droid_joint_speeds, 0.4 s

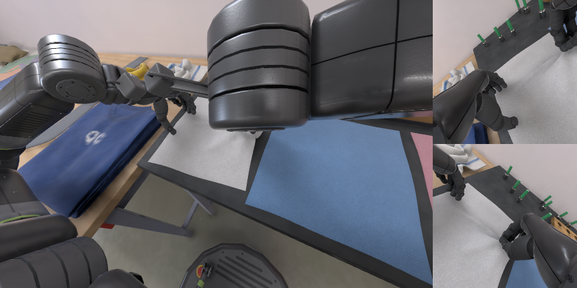R joints 137 5 -88 111 -103 86 -77, 450 114 43, 1 11 -99, 99 13 3, 0, tips 14 53 119, 20 57 125, 4 58 125, -12 54 122, -28 55 109. L joints 136 85 -89 134 87 -75 45, 453 283 27, 1 -11 -99, -99 15 -3, 67, tips 15 -6 124, 21 -88 126, 4 -88 125, -13 -88 121, -27 -89 109. Torso joints 76. Base. Head 26 36. Camera 249 41 295, 48 35 -80, 41 -90 -15

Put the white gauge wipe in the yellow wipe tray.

[0.00, 0.00, 0.00, 0.00, 0.00, 0.00, 0.00, 1.00, 0.000, 0.000, 0.000, 0.000, 0.000, 0.000, 0.000, 0.000, 0.000, 0.000, 0.000, 0.000, 0.000, 0.000, 0.000, -0.05, 0.03, -0.03, 0.03, -0.06, 0.05, 0.01, 0.30, 0.000, 0.000, 0.000, 0.000, 0.000, 0.000, 0.000, 0.000, 0.000, 0.000, 0.000, 0.000, 0.000, 0.000, 0.000, 0.000, 0.000, 0.000, 0.000, 0.00, 0.00]
